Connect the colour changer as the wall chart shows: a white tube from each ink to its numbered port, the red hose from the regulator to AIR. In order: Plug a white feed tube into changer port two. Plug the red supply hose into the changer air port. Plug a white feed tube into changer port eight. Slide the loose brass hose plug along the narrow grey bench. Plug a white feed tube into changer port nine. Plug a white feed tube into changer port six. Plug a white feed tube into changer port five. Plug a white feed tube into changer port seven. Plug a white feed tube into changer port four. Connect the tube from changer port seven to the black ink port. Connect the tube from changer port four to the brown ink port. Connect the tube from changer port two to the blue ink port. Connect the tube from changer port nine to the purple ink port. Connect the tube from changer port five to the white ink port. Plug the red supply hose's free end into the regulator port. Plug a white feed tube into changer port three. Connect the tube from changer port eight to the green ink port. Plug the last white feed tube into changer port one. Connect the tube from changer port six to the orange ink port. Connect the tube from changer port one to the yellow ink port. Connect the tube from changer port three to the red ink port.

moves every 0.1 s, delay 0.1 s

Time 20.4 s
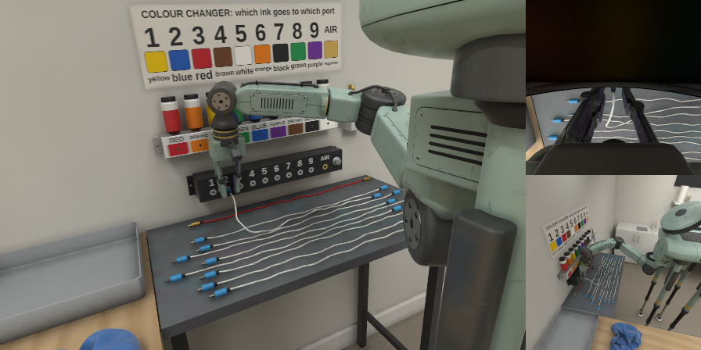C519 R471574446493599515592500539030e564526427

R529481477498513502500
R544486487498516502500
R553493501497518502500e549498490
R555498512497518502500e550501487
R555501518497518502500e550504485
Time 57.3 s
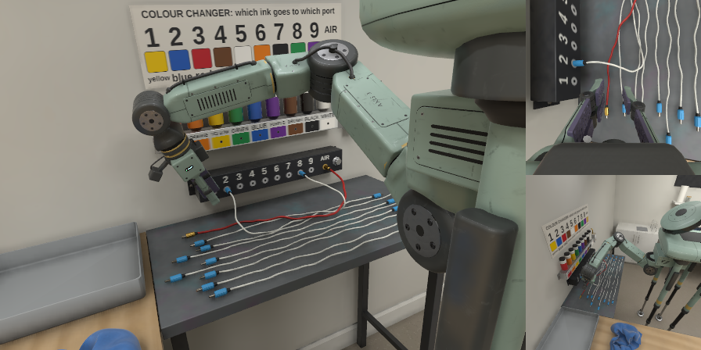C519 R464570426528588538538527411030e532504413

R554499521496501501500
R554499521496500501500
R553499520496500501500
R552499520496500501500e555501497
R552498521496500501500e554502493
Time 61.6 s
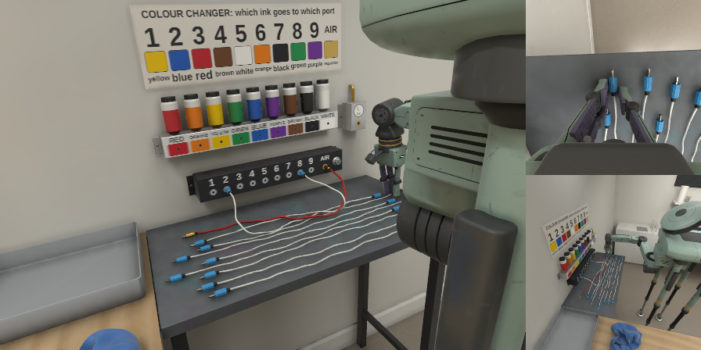C519 R592598474512599505536500407018e631541393

hold
hold
hold
hold
hold
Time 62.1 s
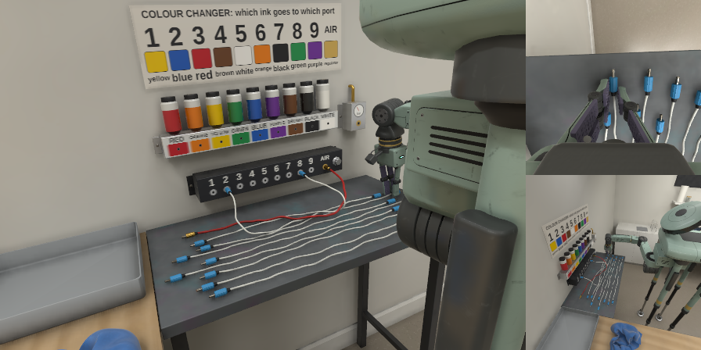C519 R592598474512599505536501407012e631541393

hold
hold
R500495499
R500487499500499500500e499490499
R498477500500494500500e498485499
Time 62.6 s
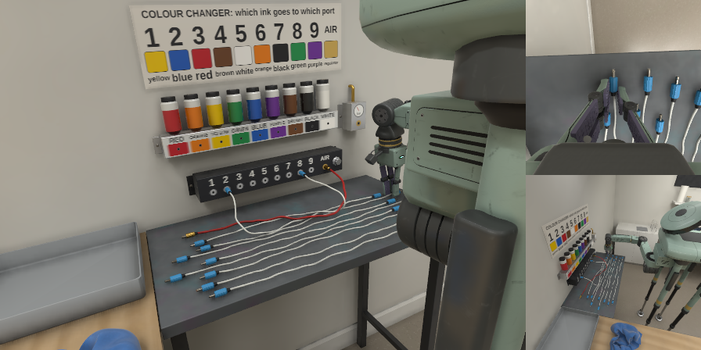C519 R592597474512599505536500407012e631541393

R496469499500489500500
R491469498500484500500
R488471497500481499500
R483475496500480499500
R480478496500480500500
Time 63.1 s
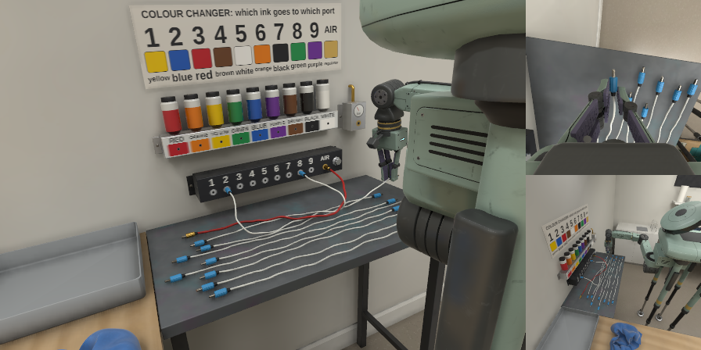C519 R589583473511599508555500417012e630534393

R477480495500480500500e495490503
R475484494500481500500e494491504
R473487493500480500500e494494505
R472489494500480500500e494497506
R471490494500480500500e493498508
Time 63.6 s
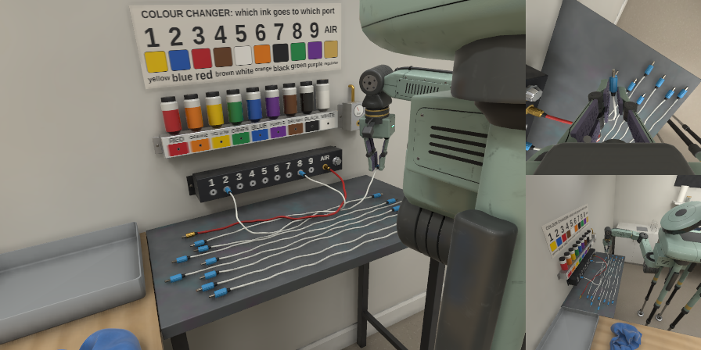C519 R575573470508599512583500444012e627529395

R471491493500480500500e493498508
R472493493500480500500e493499508
R471495493500480500500e492500509
R471497493500481500500e492501509
R470497493500481501500e492501509
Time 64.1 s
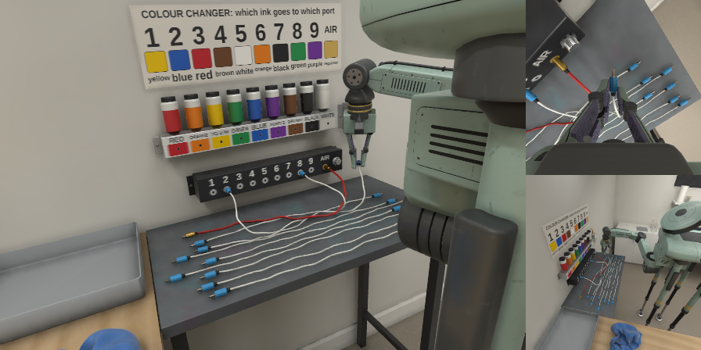C519 R562570467504599514597500475012e624529398

R469498493500480501500
R469500493500480500500
R470503495500480500500
R471505498501480501500
R475509504501481501500
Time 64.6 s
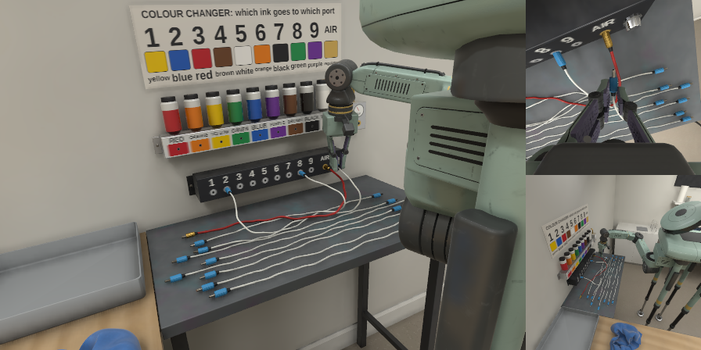C519 R545569464498599515599500513012e617531406

R480513510500482500500e489508512
R487515514500485500500
R491514514500489500500
R494509513501494501500
R496503510
